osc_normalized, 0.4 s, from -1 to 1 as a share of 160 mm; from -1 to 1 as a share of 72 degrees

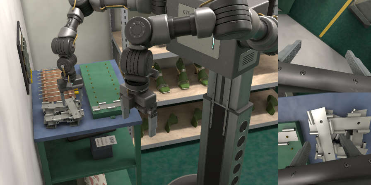R 451 -477 103, 0 0 -100, 95 -31 0, 71. L 600 185 415, 0 0 -100, 0 100 0, 110. Base. Camera 1184 882 1105, -54 -64 -54, -75 66 -2

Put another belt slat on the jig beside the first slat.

[-0.002, 0.003, -0.087, 0.000, 0.000, 0.000, -0.30, 0.000, 0.000, 0.000, 0.000, 0.000, 0.000, -1.00, 0.000, 0.000, 0.000]
